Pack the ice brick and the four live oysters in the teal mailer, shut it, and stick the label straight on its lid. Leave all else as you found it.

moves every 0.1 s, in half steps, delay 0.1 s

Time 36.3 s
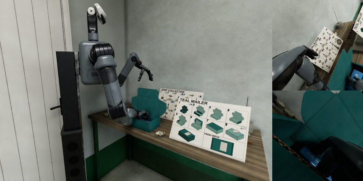C510 R516615539543585530553449568048t516513624i526579625m506578624r487541564e476555424 L520529555500600500407500464096t517513622i529394623m506393625r482393621e444552548

Rt501500500i500501500m500503500r500500503
hold
Rt500498500i500503500
R502498500t500499500
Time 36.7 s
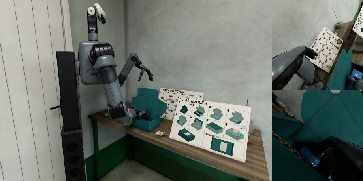C510 R516615539543585530553449568049t517514624i526579625m506579624r487540566e476555424 L520529555500600500407500464096t517513622i529394623m506393625r482393621e444552548

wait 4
Lr501508501
Lr503537497
Lr505562472
Lr504555453
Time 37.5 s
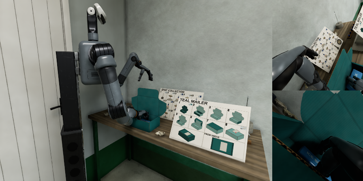C510 R516614539544585530553449567050t517513624i527580625m506580624r487541567e476555424 L520529555500600500407500464096t517513622i529394623m506393625r483406622e444552548

Rt500501500 Lr502529451
hold
Lr500500490
Lr500499497
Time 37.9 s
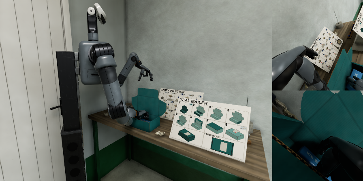C510 R516614539543585530553449567050t517513624i527580625m506580624r487541567e476555424 L520529555500600500407500464096t517513622i529394623m506393625r487460570e444552548

R495478497498500502500 L501518523502512500500e477502530
R488438489493502503500e484500472 L502552564505532503500r500500499e435500580
R489412477489502504500e483496457 L498576592505546503500t500497501i500501500m500501500r500500499e416498581
R492404463488502506500e489492448 L492582599504550501500t500492502i500504501m500504500r500500498
